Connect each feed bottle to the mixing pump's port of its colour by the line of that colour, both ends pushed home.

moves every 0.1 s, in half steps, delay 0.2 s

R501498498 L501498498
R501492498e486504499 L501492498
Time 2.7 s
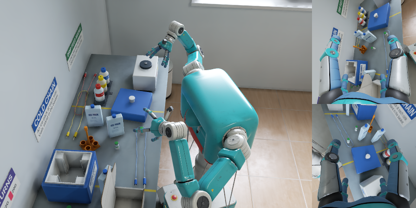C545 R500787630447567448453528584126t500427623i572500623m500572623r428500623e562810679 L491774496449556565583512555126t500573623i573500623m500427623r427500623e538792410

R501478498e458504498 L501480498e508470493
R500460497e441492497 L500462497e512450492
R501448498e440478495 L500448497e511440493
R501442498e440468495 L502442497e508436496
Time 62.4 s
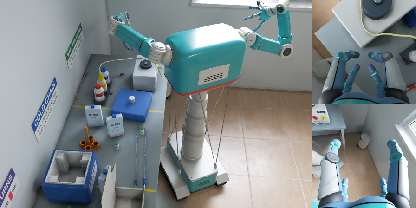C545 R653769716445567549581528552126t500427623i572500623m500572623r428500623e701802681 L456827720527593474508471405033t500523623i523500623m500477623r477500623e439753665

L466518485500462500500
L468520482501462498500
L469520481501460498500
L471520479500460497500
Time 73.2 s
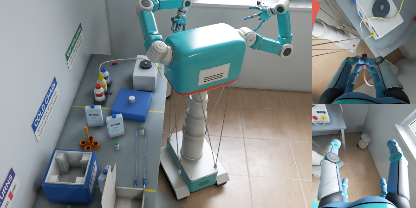C545 R653769716445567549581529552126t500427623i572500623m500572623r428500623e701802681 L532797710474594478404473501005t500506621i505500621m500487622r484500622e481737690

L486534440493536509500m498517490r520501488
L482540442493536509500m498517490r520501488
L481546444491534511500m498517490r520501488e503514505
L480550445490534513500m498517490r520502488
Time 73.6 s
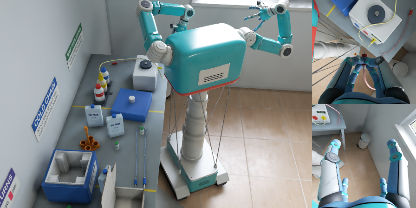C545 R653769715445567549581529552126t500427623i572500623m500572623r428500623e701802681 L529804698461590482410467528005t500506621i505500621m500487622r484500622e481740690

L477556451489534514500m498517490r520502488
L478564457489534514500m498517490r520502488
L482574465489532514500m498517490r520502488
L486580473489530514500m498517490r520502488
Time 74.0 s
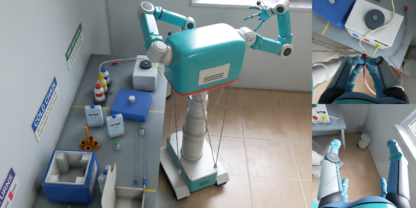C545 R653769715445567549581529552126t500427623i572500623m500572623r428500623e701802681 L524817688448584486424462552005t500506621i505500621m500487622r484500622e484746692

L485588480488530516500m498517490r520502488
L483592489486530517500m498517490r520502488
L478590495488528516500m498517490r520502488
L474582500489522514500i481500487m498518489r521502487e527552504
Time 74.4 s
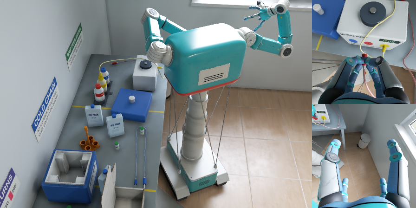C545 R653769715445567549581528552126t500427623i572500623m500572623r428500623e701802681 L520836684436576491442459571005t500506621i505500621m500487622r484500622e491759696

L470562502493512509500t500486490i479500484m498521487r524502485
L472544503498506503500t500487491i480500485m498519488r522502486
L479526501t500489493i483500488m498516490r520502488
L487514500500500500500m497516490r520502488
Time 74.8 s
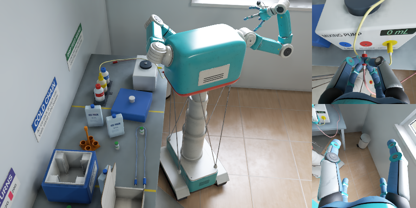C545 R653769716445567549581528552126t500427623i572500623m500572623r428500623e701802681 L514850685429571494454460579005t500505621i505500621m500487621r485500622e494768696

L494504501m497516491r520502488
Lm497516490r520502488
Lm497516490r520502488
Lm497516490r520502488
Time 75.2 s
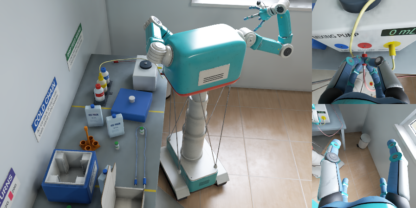C545 R653769716445567549581528552126t500427623i572500623m500572623r428500623e701802681 L512852685429571494454460579005t500506621i505500621m500487621r484500622e493769696

L501498498m497516491r520502488
Lm497516491r520502488
Lm497516491r520502488
Lm497516491r520502488
Lm497516491r520502488
Lm497516491r520502488
Lm497516490r520502488
L496500499500500503500m497516491r520502488
L490502500499502504500m497516491r520502488
L487502500499502504500m497516491r520502488
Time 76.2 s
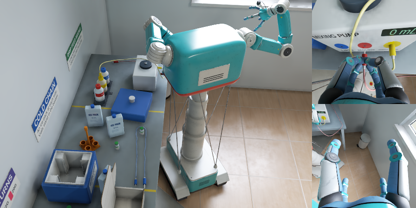C545 R653769716445567549581529552126t500427623i572500623m500572623r428500623e701802681 L512852685429570494454460579005t500506621i505500621m500487621r484500622e493770696

L488500498502502504500m497516491r520502488
L488500498m497516491r520502488
L490498500m497516491r520503488
L492498501m497516491r520503488
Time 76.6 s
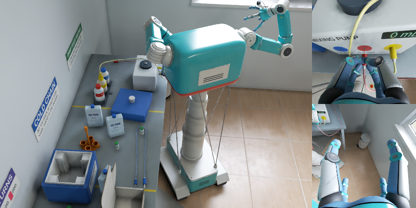C545 R653769716445567549581529552126t500427623i572500623m500572623r428500623e701802681 L509853685427568496456458580005t500506621i505500621m500487621r484500622e493770696

L493498499m497516491r520503488
L493498499m497516491r520503488
L490498500m497516491r520503488
L484500500t500486491i480500485m497519488r523503485
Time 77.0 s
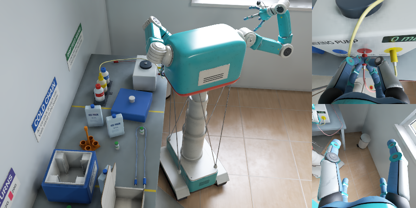C545 R653769716445567549581529552126t500427623i572500623m500572623r428500623e701802681 L508853685427568496456458580005t500506621i505500621m500487621r484500622e492770696

L480502499t500485489i477500483m497522486r525503483
L479502501t500483487i475500480m497524483r528502480
L475504503m497524484r527502481
L473504502t500483488m497524484r527502481
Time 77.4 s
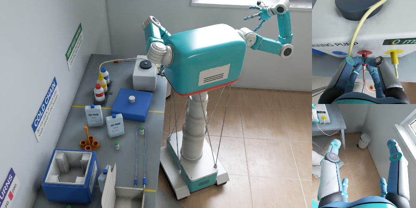C545 R654769715445567549581529552126t500427623i572500623m500572623r428500623e701802681 L506853685427569496456459580005t500505621i505500621m500487621r485500621e490769695

L476504501m500525482r526500482
hold
hold
L487502500
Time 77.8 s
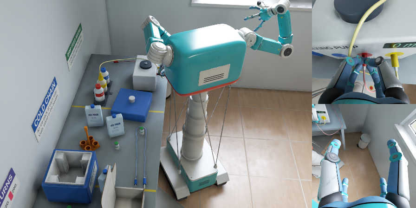C545 R654769715445567549581529552126t500427623i572500623m500572623r428500623e701802681 L505853685428569496456459580004t500505621i505500621m500487621r484500621e489769695

L497498500
L503498500
L506498499
hold
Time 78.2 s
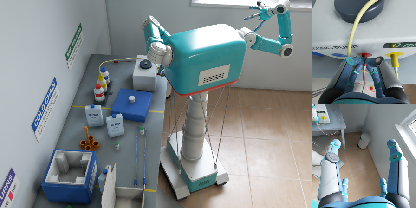C545 R653769716445567549581529552126t500427623i572500623m500572623r428500623e701802681 L505853685427568496456458580004t500505621i505500621m500487621r485500621e490769695

Lt500485490i478500483m500522485r524500485
Lt500483488i475500480m500525483r527500482
hold
Lt500487491i480500486m500519488r521500488
Lt500495498i493500496m500507497r508500497
L501498498t500501500i501500500m500499500r499500500
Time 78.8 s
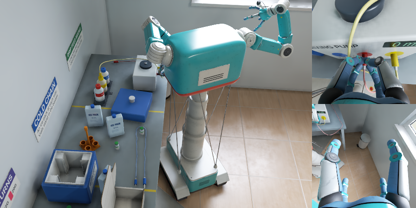C545 R653769716445567549581528552126t500427623i572500623m500572623r428500623e701802681 L505853685427568496456458580004t500505621i505500621m500487621r484500622e490769696

Lt500502500i502500500m500498500r498500500
Lt500503499i503500499m500497499r497500499
Lt500503499i503500499m500496499r497500499
L502496501t500512501i513500501m500488501r490500500
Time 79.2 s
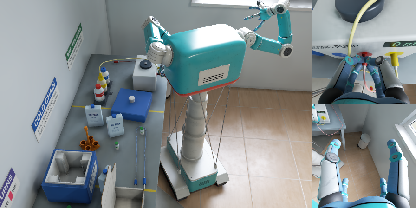C545 R653769716445567549581528552126t500427623i572500623m500572623r428500623e701802681 L506853685427568496456458580010t500508622i508500621m500485621r481500622e490769695

L510480503t500513502i513500502m500488502r489500501
L518460507501498498500i511500502m500493502r494500501
L520438516502494497500i506500501m500500501r500500501
L515422530504492495500t500502500r504500500
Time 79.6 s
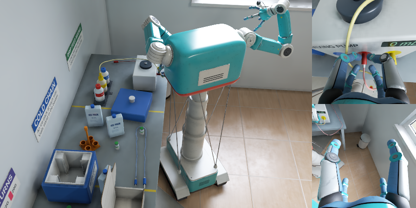C545 R653769716445567549581529552126t500427623i572500623m500572623r428500623e701802681 L508849686427569496456458579033t500521623i520500622m500474623r472500622e491767696

L496412543505490494500i502500500r504500500
L475414554505488494500t500501500r503500500
L454424561505488494500
L440438565505490494500e439446474
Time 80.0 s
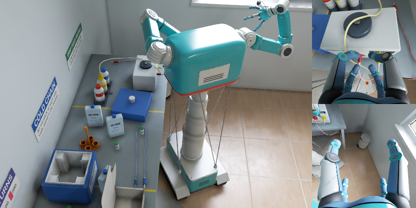C545 R653769716445567549581529552126t500427623i572500623m500572623r428500623e701802681 L507832694431572493448458574033t500523623i523500623m500476623r476500623e484753694

L429452564505490494500e438456471
L419464563507490495500e440468470
L411478560505492497500
L407488559505494497500
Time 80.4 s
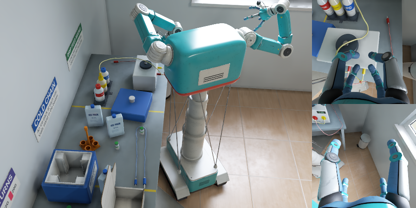C545 R653769715445567549581529552126t500427623i572500623m500572623r428500623e701802681 L493821708435575490440458568033t500523623i523500623m500477623r477500623e471744688

L406500553504496498500
L405510552504496498500
L406518548504496498500
L405526545
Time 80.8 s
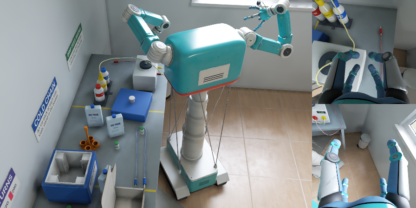C545 R653769715445567549581529552126t500427623i572500623m500572623r428500623e701802681 L473821720437577490437457565033t500523623i523500623m500477623r477500623e460745682

L408536539503500500500e477524490
L409544535504500501500
L413552533
L414558528
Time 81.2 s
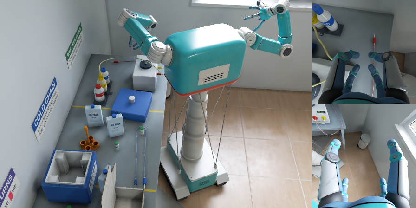C545 R653769716445567549581528552126t500427623i572500623m500572623r428500623e701802681 L453828729438578490436457563033t500523623i523500623m500477623r477500623e454751680

L420566523502502501500
L427572518503502502500
L439574513
L450570509
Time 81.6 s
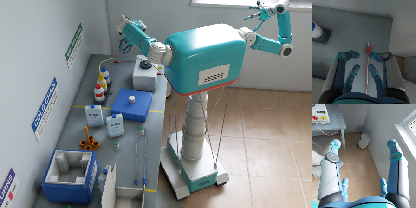C545 R653769716445567549581528552126t500427623i572500623m500572623r428500623e701802681 L433845735437577491437455563033t500523623i523500623m500477623r477500623e453763680

L465558503
L477548500502500501500
L487530500
L493518499
